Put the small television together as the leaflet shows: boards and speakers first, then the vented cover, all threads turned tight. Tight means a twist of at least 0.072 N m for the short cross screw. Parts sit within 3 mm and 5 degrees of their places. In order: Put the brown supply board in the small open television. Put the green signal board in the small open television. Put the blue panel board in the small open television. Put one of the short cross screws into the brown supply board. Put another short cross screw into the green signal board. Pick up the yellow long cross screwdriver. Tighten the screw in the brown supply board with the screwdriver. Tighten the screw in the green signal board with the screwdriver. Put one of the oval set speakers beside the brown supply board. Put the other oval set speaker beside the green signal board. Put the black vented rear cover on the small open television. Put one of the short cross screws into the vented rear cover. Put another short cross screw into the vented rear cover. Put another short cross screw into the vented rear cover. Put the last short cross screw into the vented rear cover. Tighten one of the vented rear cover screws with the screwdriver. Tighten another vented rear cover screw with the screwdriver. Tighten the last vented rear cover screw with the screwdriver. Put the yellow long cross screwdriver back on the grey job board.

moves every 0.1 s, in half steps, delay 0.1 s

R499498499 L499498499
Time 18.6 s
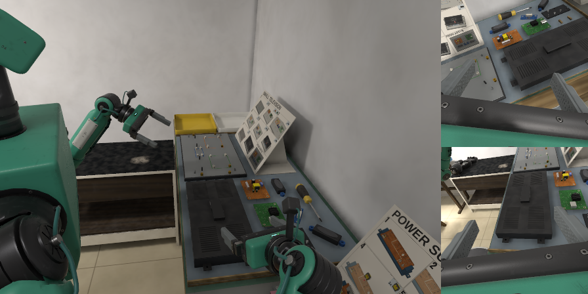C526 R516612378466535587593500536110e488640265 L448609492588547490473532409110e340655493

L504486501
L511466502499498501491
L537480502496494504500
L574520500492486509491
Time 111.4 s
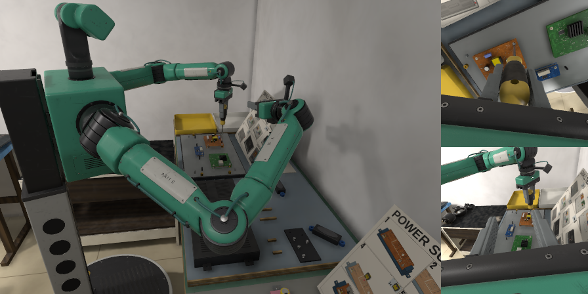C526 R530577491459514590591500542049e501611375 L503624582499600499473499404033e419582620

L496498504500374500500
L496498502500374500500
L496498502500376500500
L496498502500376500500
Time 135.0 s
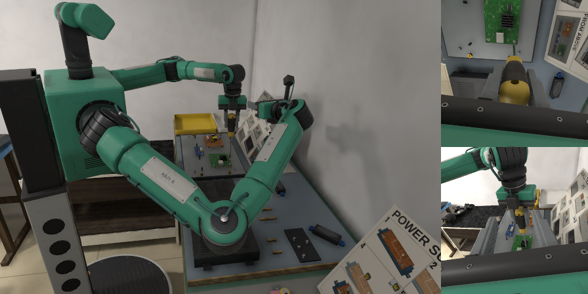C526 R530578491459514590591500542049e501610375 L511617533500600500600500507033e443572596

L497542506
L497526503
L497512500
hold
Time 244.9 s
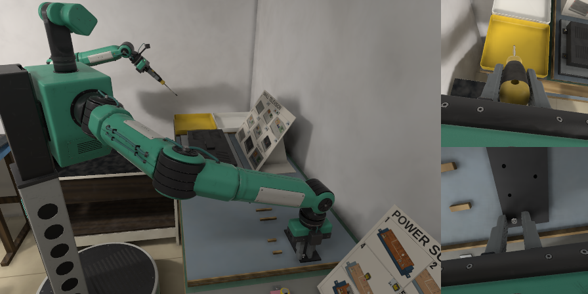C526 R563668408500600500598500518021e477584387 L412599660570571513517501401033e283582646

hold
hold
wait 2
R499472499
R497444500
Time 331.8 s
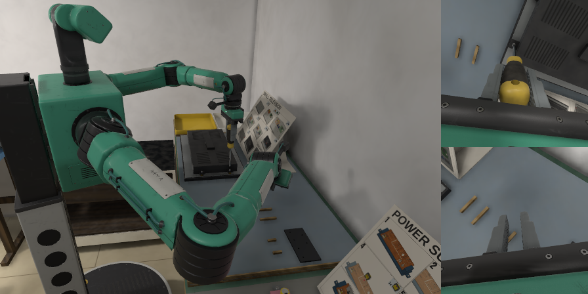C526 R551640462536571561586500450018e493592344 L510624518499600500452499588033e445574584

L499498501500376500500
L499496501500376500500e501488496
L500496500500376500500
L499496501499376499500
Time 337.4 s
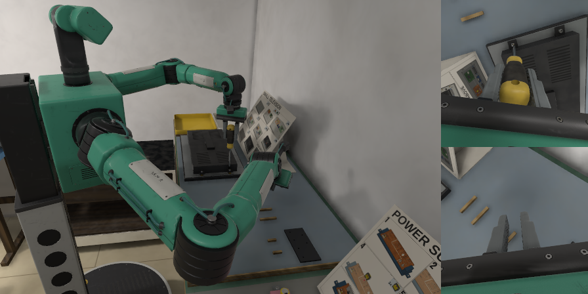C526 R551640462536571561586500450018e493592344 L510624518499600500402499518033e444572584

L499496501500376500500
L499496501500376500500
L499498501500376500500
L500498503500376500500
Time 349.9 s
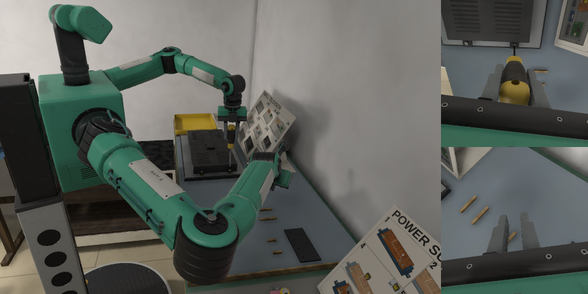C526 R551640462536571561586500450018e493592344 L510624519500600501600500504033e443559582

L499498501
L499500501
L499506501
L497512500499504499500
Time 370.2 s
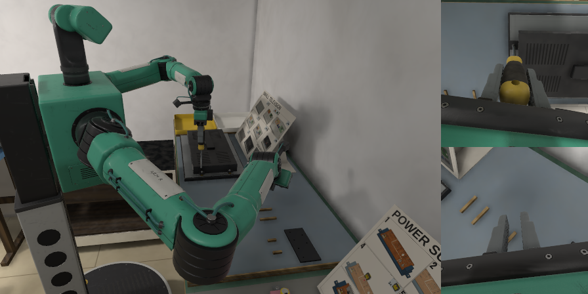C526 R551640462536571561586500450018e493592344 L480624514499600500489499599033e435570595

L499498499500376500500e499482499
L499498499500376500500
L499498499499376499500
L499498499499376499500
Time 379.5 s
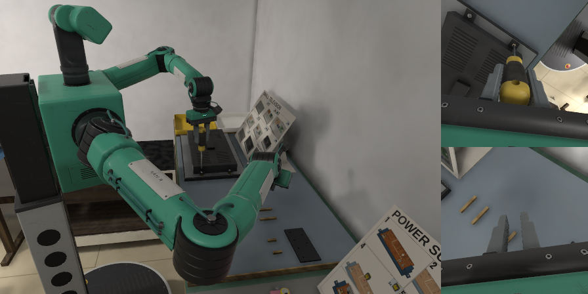C526 R551640462536571561586500450018e493592344 L481625513500600499411500455033e434561594

L494504503500624500500
L494504503500624500500
L496504502500626500500e503522503
L496504502501626501500
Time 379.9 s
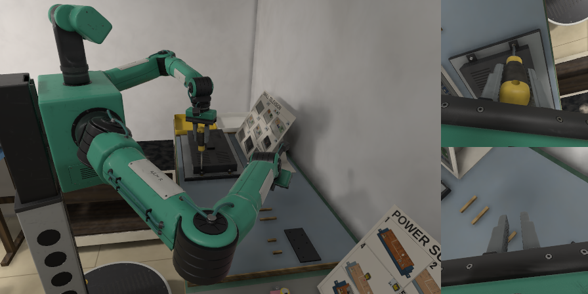C526 R551640462536571561586500450018e493592344 L480625514500600499409500541033e435565594

L497504503501626501500
L497504503500626500500e503516500
L496504504500626500500
L497504503500616500500
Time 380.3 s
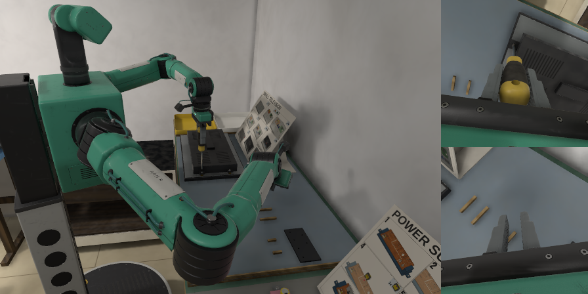C526 R551640462536571561586500450018e493592344 L480625514499600500476499597033e435568594

L497496503500576500500
L497490500500526500500
L497488500500474500500
L496492499500436500500
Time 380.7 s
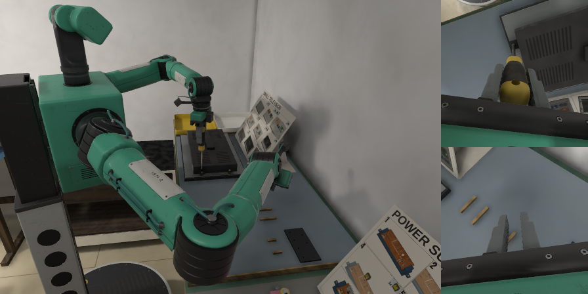C526 R551640462536571561586500450018e493592344 L480625514499600500529500596033e435570595

L496496499500404500500e500484497
L497498500500386500500
L497498500500378500500
L499500499499376499500
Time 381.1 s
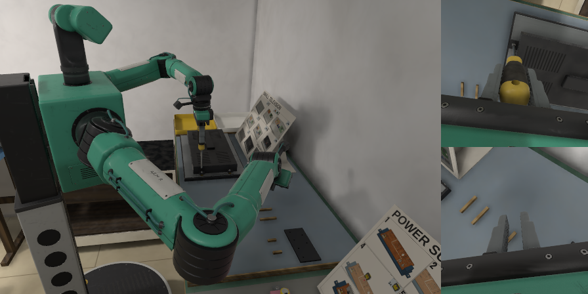C526 R551640462536571561586500450018e493592344 L480624514499600501468499595033e435567594

L499498499499376499500e497480497
L497498500500376500500
L497496500500376500500
L499498499500376500500
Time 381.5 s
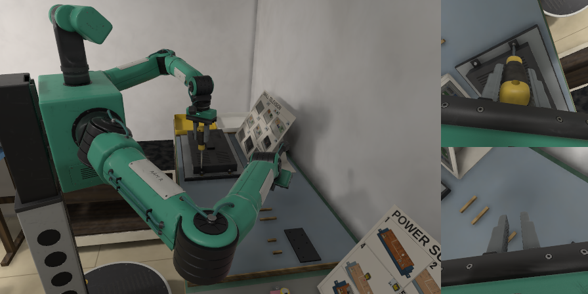C526 R551640462536571561586500450018e493592344 L480624514499600500406499535033e434563594

L500498500500376500500e498474493
L499498501500376500500
L499496501499376499500
L499496501499376499500
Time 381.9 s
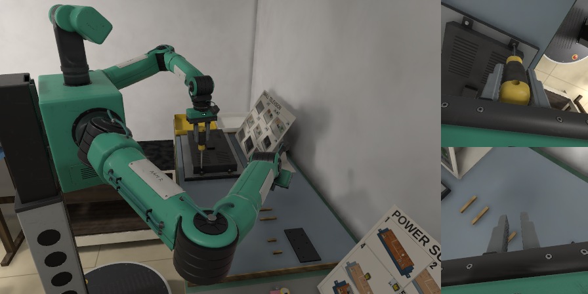C526 R551640462536571561586500450018e493592344 L481624513499600499414499449033e434558593

L500498503500374500500
L499498504500376500500e498472490
L497498503500376500500
L496496502500376500500
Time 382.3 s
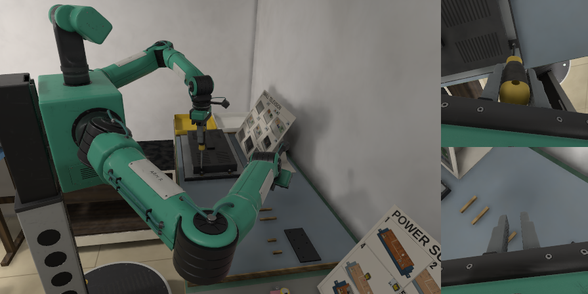C526 R551640462536571561586500450018e493592344 L481624514500600499487499401033e433553592

L496498502500376500500
L497496503500376500500e495464485
L497498503500376500500
L497498503500384500500
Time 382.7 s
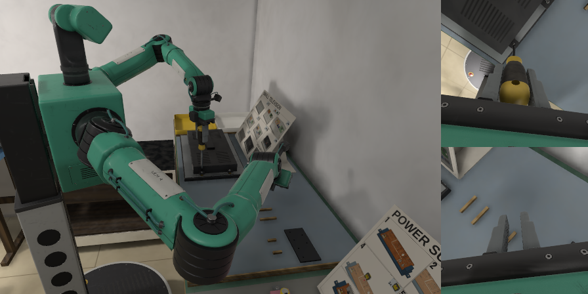C526 R551640462536571561586500450018e493592344 L481624514501600500569500428033e432547590

L496498502500426500500
L496498502500470500500
L497498500
hold
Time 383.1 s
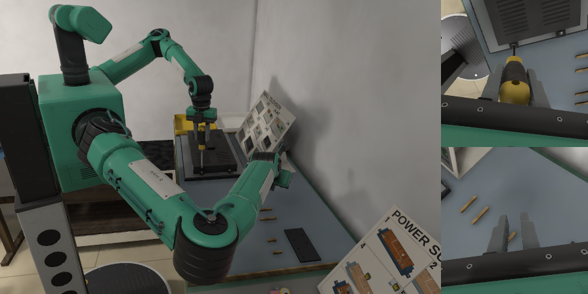C526 R551640462536571561586500450018e493592344 L481624514500600501597500475033e431542588

hold
hold
L496504502
L497510500499506499500
L497510500500532500500
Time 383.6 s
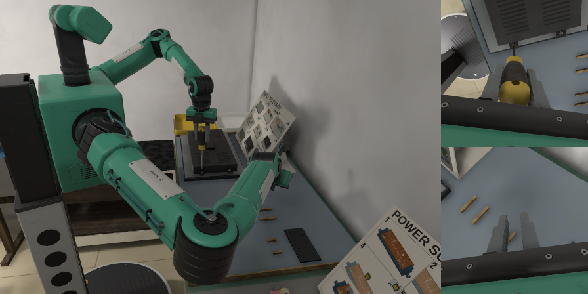C526 R551640462536571561586500450018e493592344 L481625514500600501597500475033e431542588

L497504500500564500500
L499502499500596500500
L497502500500616500500
L497502500499624499500e506534511
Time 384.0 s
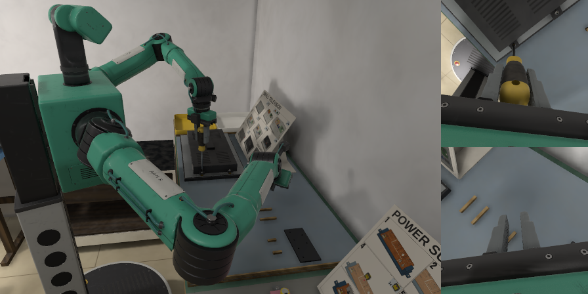C526 R551640462536571561586500450018e493592344 L481625514500600501572500430033e432546589

L496502499499624499500
L496502499500624500500
L496502499500626500500
L494504500500626500500e504528507
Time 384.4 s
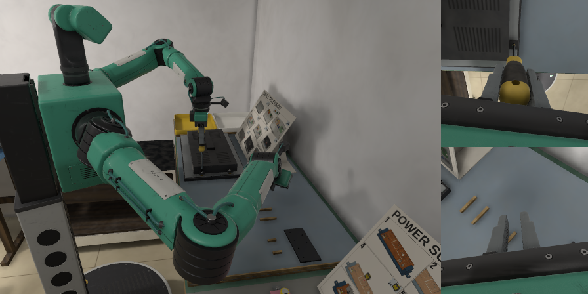C526 R551640462536571561586500450018e493592344 L481625513501600500491500400033e433552591

L494504500500626500500
L494504500500624500500
L494504500500624500500
L494504503501626501500
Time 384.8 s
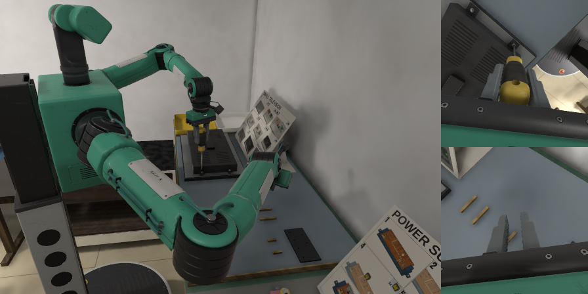C526 R551640462536571561586500450018e493592344 L480625513501600500416500445033e434558593

L494504503501626501500
L494504503501626501500e504520501
L494504503501624501500
L494504503501626501500
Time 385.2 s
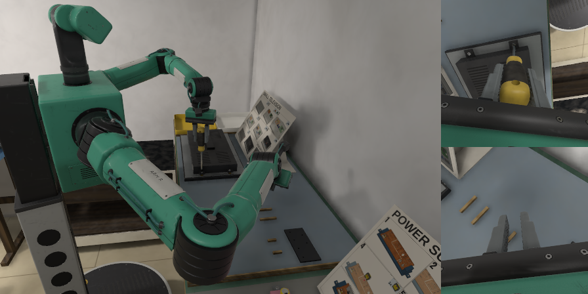C526 R551640462536571561586500450018e493592344 L480625513500600500405500531033e434563594

L496504504501626501500
L496504504501626501500
L497504503501624501500e503518503
L497504503501624501500
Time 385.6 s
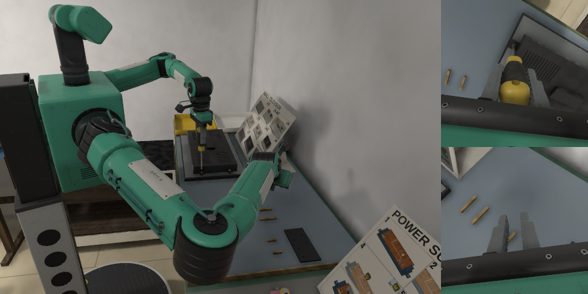C526 R551640462536571561586500450018e493592344 L480625514500600500465500594033e435567595

L497502503501616501500
L497496503500576500500
L497490503500526500500
L496488502500474500500
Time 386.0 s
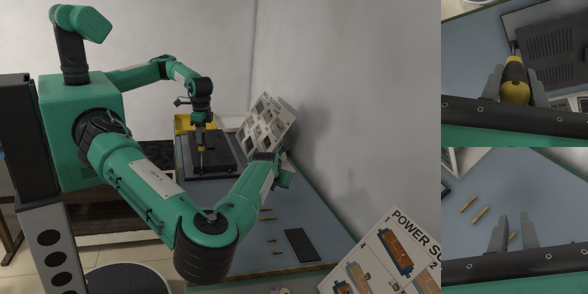C526 R551640462536571561586500450018e493592344 L480625514500600500530500595033e435570595

L496492499500436500500e500486497
L496496499500404500500e500484497
L499498499500386500500
L499498499500378500500e499482499
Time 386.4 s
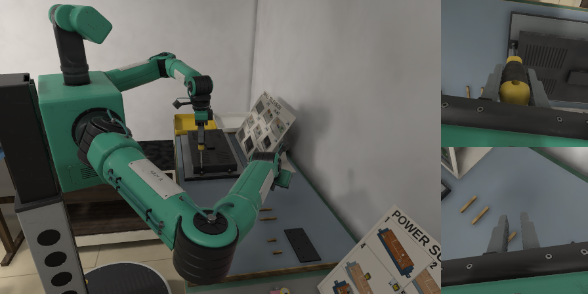C526 R551640462536571561586500450018e493592344 L480624514500600501479499598033e435567595

L496498499499376501500
L496496499499376499500
L499498499499376499500e496480499
L499498499500376500500
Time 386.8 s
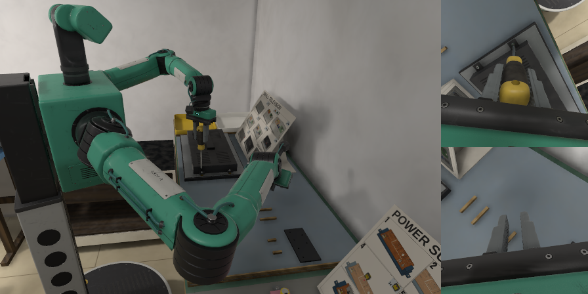C526 R551640462536571561586500450018e493592344 L480624514499600500411500545033e434563594

L499498499500376500500
L499498499500376500500
L499498501499376499500e496476496
L499496501499376499500
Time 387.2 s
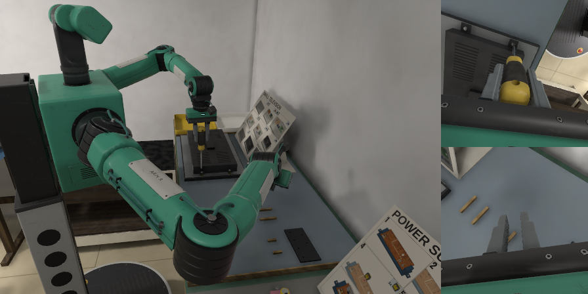C526 R551640462536571561586500450018e493592344 L480624513499600499409499458033e434559593

L499496501500376500500
L499498501500376500500e498474490
L500498503500376500500
L500498503500376500500e497468489
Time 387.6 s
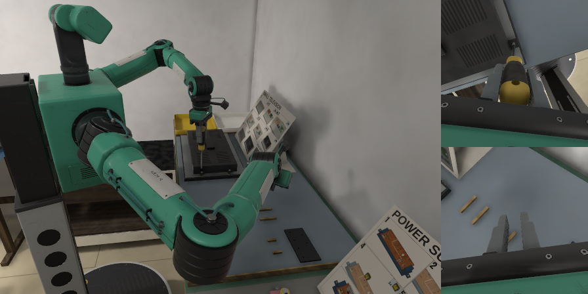C526 R551640462536571561586500450018e493592344 L481624513500600499476500403033e433553592

L499498501500376500500
L497496503500376500500
L497498503500376500500
L497498503500376500500e494464483
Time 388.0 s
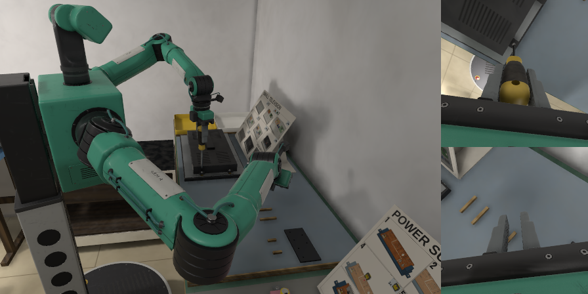C526 R551640462536571561586500450018e493592344 L481624514500600500561500421033e432547590

L497498503500384500500
L496496502500426500500
L496496502500472500500
hold
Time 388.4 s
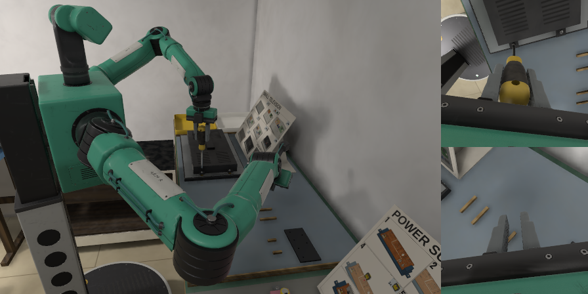C526 R551640462536571561586500450018e493592344 L481624514500600501597500475033e431540587

hold
L499506501
L497514500499504499500
L497512500499526499500
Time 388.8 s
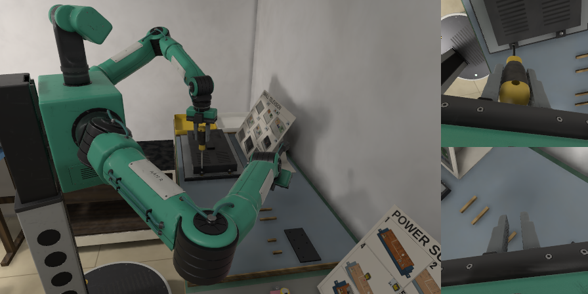C526 R551640462536571561586500450018e493592344 L481625514500600500597500475033e431540587

L497504500500554500500
L497504500500584500500
L497504500500608500500
L496504499500618500500e507534512
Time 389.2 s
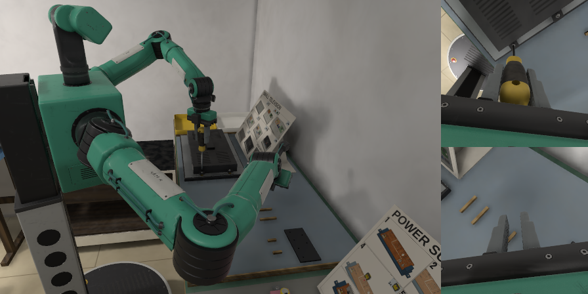C526 R551640462536571561586500450018e493592344 L481626514500600500576500435033e432544588

L496504499500620500500
L496504499500620500500
L496504499500620500500
L494504500500622500500e506530508
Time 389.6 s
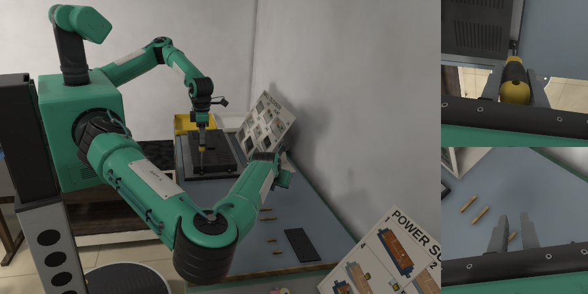C526 R551640462536571561586500450018e493592344 L481626513501600500501500400033e433550591

L494504500500622500500
L493504502500622500500
L497498500500486500500
L499498501
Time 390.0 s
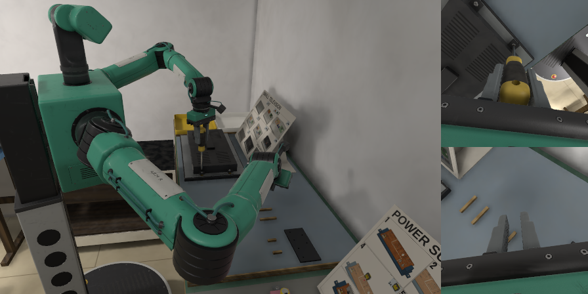C526 R551640462536571561586500450018e493592344 L481626513500600499430500429033e434556592

hold
hold
hold
L496502502
L497504500500504500500
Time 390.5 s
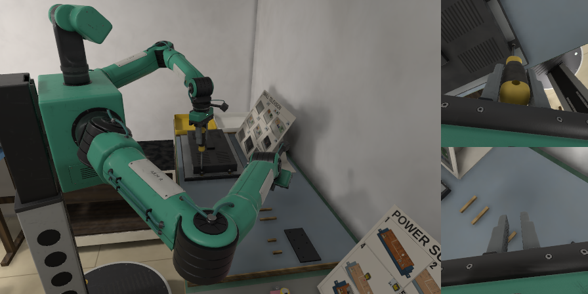C526 R551640462536571561586500450018e493592344 L481626513500600499455500411033e433555592

L497504500500526500500e503504500
L497504500500548500500
L496504502500546500500
L496504502500530500500
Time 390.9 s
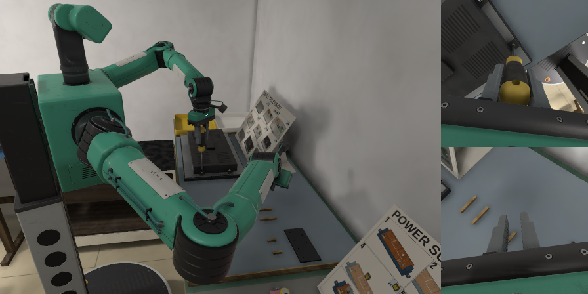C526 R551640462536571561586500450018e493592344 L481626513500600500437500422033e434555592

L496504502500516500500
hold
hold
R496476502 L497500500500498500500
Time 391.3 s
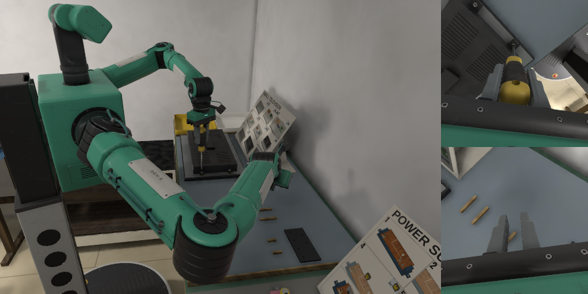C526 R551640462536571561586500450018e493592344 L481626513500600499431500428033e434556592

R494456503503494497507 L499494501500492500500
R482448510509476487500 L497484500
R469456518516458477509 L496472502
R463462522522450471500 L494462500
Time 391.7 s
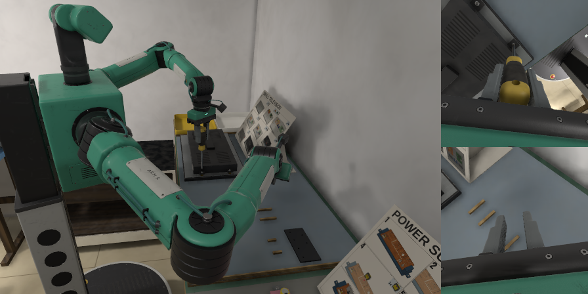C526 R549632463532566568591497460034e491590343 L481624513500600499434499425033e434555592

R463468522523450472508 L497456500
R464470521523452472500 L513458495493506493500
R462470520522450471500 L535468486484514482500
R462470520522452471505 L554480477476524472500
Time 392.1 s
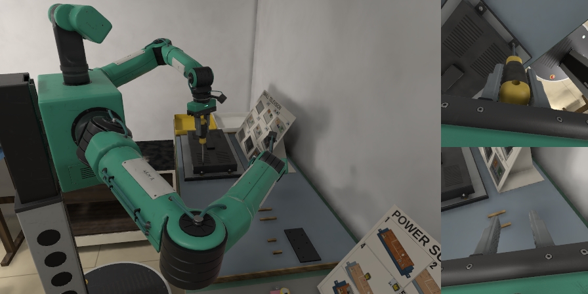C526 R541626468516548586598482492042e488589340 L483616512504600496431500427033e432552593

R464472518520456475500 L571498471471532464500
R469476515516462480500 L582512465465536459500e498570526
R476482511512472484500 L585518462462538456500
R483488506507482490500 L582516462462538453500
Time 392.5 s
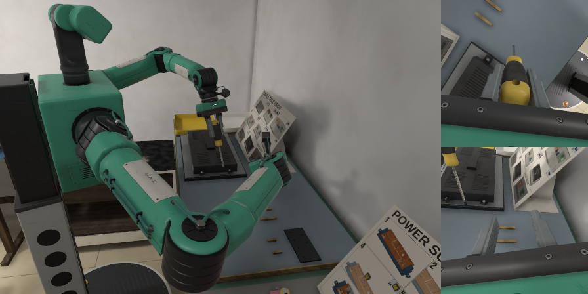C526 R535621471496535593592465517047e489592341 L498616506524593471417505445033e431561597

R489494503504492496500 L579516462462538453500
R494496503501498499503 L579514462460538455500
L578514463462536456500
R497498500 L571512465465534459500
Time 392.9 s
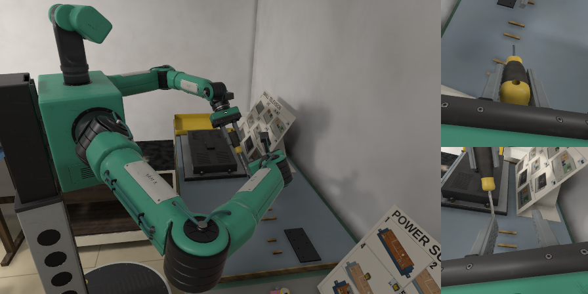C526 R534620471492533594590462521050e489593341 L516619497538570439408520466033e432583599

L560510471471528464500
L546506477475522471500
L531504482482516478500
L518502490488510486500
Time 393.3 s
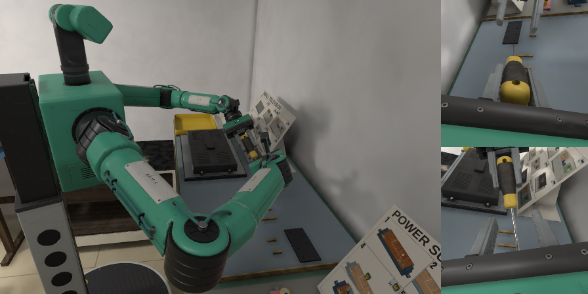C526 R534620471492533594590462521050e489593341 L528621492538547420409536478033e434605593

hold
L499498499499502499500
hold
hold
R498506523501500499500 L497498500499500499500
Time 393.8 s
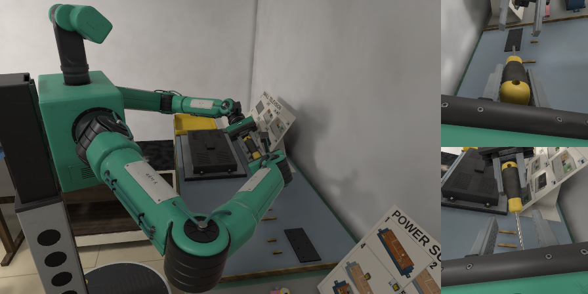C526 R534620471492533594590462521050e489593341 L530622491537543417410539480033e435611590

R497516547
R496522562 L497498503
R494520562
R492516553
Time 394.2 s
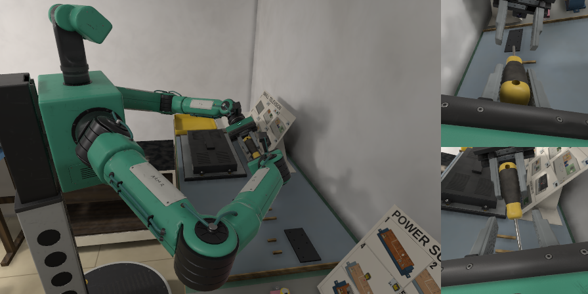C526 R534623479492533594590461521050e494598346 L530622491537542417410539480033e435612590

R493510540
R495504520501502499500
R496500507
hold
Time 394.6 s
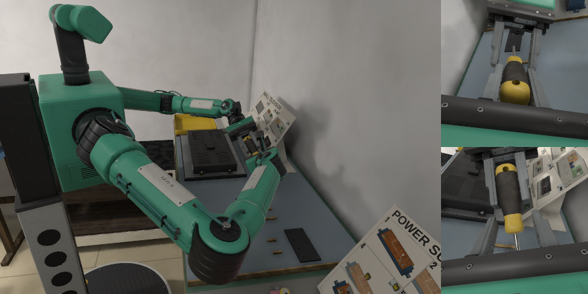C526 R533626488492532594590461521050e498602352 L530622491537542417410539480033e435612590

R497498500500500500460
R499498501500500500460
R499498501500500500460
R497496500500500500473
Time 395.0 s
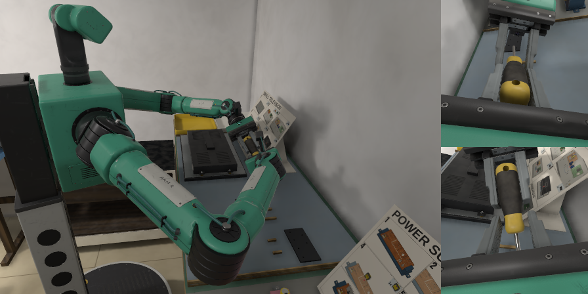C526 R533626488493532594590461520027e498602352 L530622491537542417410539480033e435612590

R497496500
hold
hold
L497498500500500500517
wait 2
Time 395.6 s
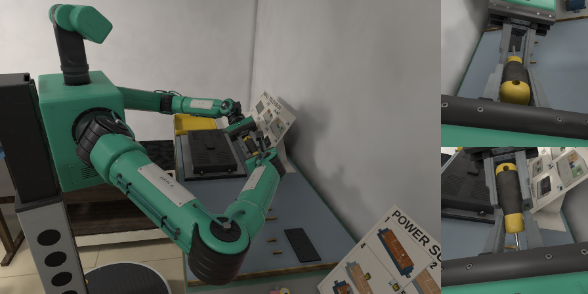C526 R533626488492532594590461521026e498602352 L530622491537542417410539480034e435612590

hold
L492492512
L483482530
L473472552
